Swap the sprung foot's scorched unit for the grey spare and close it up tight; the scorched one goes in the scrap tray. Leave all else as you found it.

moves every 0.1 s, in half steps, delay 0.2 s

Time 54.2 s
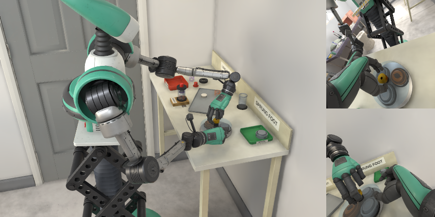C531 R556735594538541583592474471021t515522624i515572625m506543574r490540566l479539560e471706493 L554735618501600499583500556042t515481624i523424625m507424625r490460566l479461560e496674639

hold
L500498500
L500498500500500500500
hold
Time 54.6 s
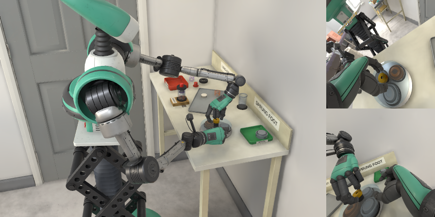C531 R556735594537541583592474471021t515522624i515572625m506543574r490540566l479539560e471706493 L554734618500600500595500531042t515481624i523424625m507424625r490460566l479461560e500671633

hold
Lt500498500i500503500m500503500
L501502498t500496500i500505500m500505500
L501502498500498500500t500496500i500505500
L503502499t500496500i500505500m500505500
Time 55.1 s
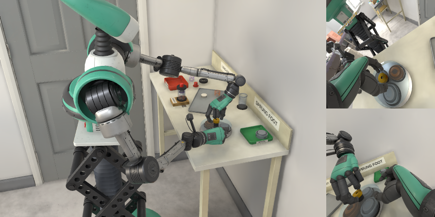C531 R556735594537541583592474471021t515522624i515572625m506543574r490540566l479539560e471706493 L554734618500600500595500531040t515481624i523426625m507426625r490460566l479461560e500670633

Lt500497500i500505500m500505500
L500500500501494498500t500497500i500504500m500505500
L500500500500472500500t500497500i500503500
L499500502500446500500t500497500i500500499m499500500
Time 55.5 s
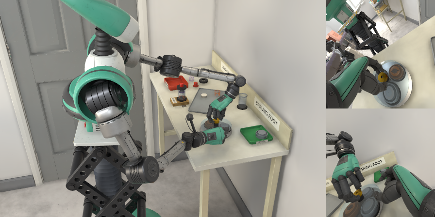C531 R556735594537541583592474471021t515522624i515572625m506543574r490540566l479539560e471706493 L555735618500600500595500532031t515477624i523431626m507431625r490460566l479461560e501670632

L500500500500418500500t500497499i500503499m499503499e462528561
L500500500500396500500t501489497i499507498m499507497r500500497l500500498
L499498502499384502500t502482495i499511498m500510496
L499498502499382502500t502481494i498511497m500510496r500500497l501500497
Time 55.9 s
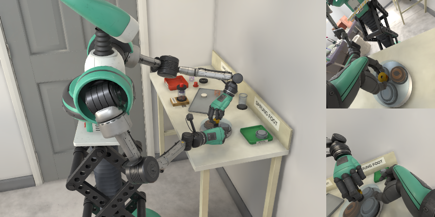C531 R556735594537541583592474471021t515522624i515572625m506543574r490540566l479539560e471706493 L555735618501600501578499562028t515475624i524432625m506432626r490460566l479461560e496674639

L500498500499382502500t502481495i498511497r500500497l501499497
L502498501498382499500i498511497m500510497r500500497e400532568
L501498503498382499500r500500497l500500498
L501498503500384500500r500500497l500500498
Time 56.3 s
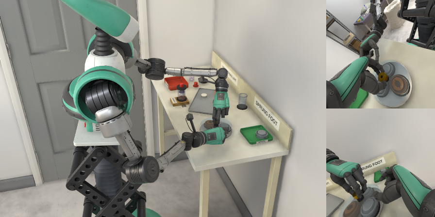C531 R556735594537541583592474471021t515522624i515572625m506543574r490540566l479539560e471706493 L554735618499600501498499600024t515473624i524434625m506434625r490460562l479461556e474685658

L502498501500386500500e426516528
L502500501500388500500t502486496i498510497m500508497r500499497l500499498e436536496
L501500503500386500500t501487497i498509498m500507498l500499498
L501500503501384503500t501488497i499508498m500505498e468556450
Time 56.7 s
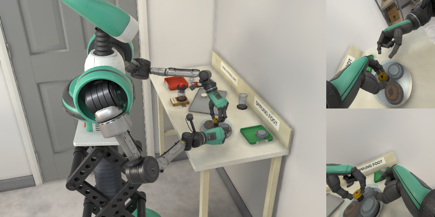C531 R556735594537541583592474471021t515522624i515572625m506543574r490540566l479539560e471706493 L554735618499600501432499574024t515473624i524434625m506434625r490460559l479460554e461687664

L502502501502384501500t500489497r499499499l500499499
L502502501502382501500t500490497i499507498l500499499
L501502503503382502500m500504499r500499499
L501502503503382502500t501487497r500498499
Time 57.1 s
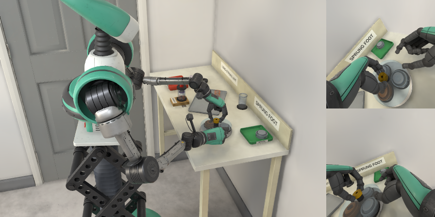C531 R556735594537541583592474471021t515522624i515572625m506543574r490540566l479539560e471706493 L554735618500600499400500492025t515474624i524435625m507435625r490459557l478459552e454701651

L499502502503382502500t502483496i498508498m499506498
L499502502503382502500t502480495i498508498e566502407
L499502502502384504500
L501502503502386504500t502483496
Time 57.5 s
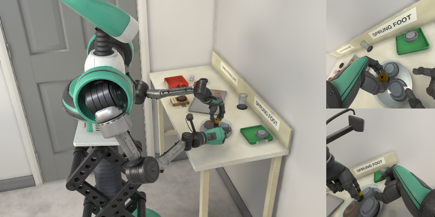C531 R556735594538541583592474471021t515522624i515572625m506543574r490540566l479539560e471706493 L554734618501600499432500427025t515475624i524435625m507435625r490458556l478458551e461706635

L500502500502408501500t502484496i499507498m500505498e551480394
L499502497502436501500t502485496i499506498m500504498e528482399
L498504496502468501500t503486497m501503499
Lt502488497
